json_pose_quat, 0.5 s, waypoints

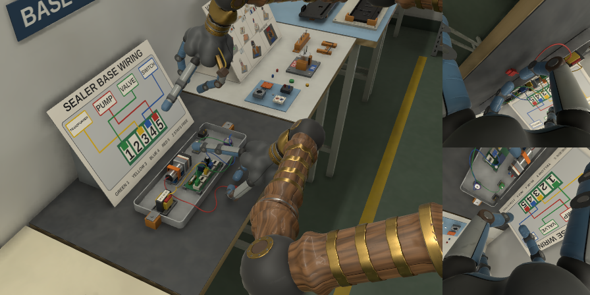R 871 -105 246, 38 1 -93, 93 2 38, 23, tips 0 -21 179, 144 0 159, 0 22 179, -140 0 163. L 714 -23 14, 64 9 -77, -14 99 0, 24, tips 0 22 162, 144 0 159, 0 -21 162, -145 0 158. Base. Camera 321 750 873, 37 -67 -64, -88 -48 -1
{"right": {"position": [0.871, -0.105, 0.246], "rotation": [0.135, 0.687, 0.700, 0.138], "gripper": 0.023, "thumb": [0.000, -0.021, 0.179], "index": [0.144, 0.000, 0.159], "middle": [0.000, 0.022, 0.179], "ring": [-0.140, 0.000, 0.163]}, "left": {"position": [0.714, -0.023, 0.014], "rotation": [0.341, -0.067, 0.937, 0.023], "gripper": 0.024, "thumb": [0.000, 0.022, 0.162], "index": [0.144, 0.000, 0.159], "middle": [0.000, -0.021, 0.162], "ring": [-0.145, 0.000, 0.158]}, "base": [0.000, 0.000, 0.000]}

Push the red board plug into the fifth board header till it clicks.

{"right": {"position": [0.871, -0.104, 0.246], "rotation": [0.134, 0.688, 0.700, 0.136], "thumb": [0.000, -0.021, 0.178], "index": [0.147, 0.000, 0.157], "ring": [-0.146, 0.000, 0.157]}, "left": {"position": [0.715, -0.023, -0.002], "rotation": [0.343, -0.068, 0.936, 0.028], "gripper": 0.018, "index": [0.143, 0.000, 0.160], "middle": [0.000, -0.018, 0.161], "ring": [-0.144, 0.000, 0.159]}, "base": [0.000, -0.001, -0.001]}
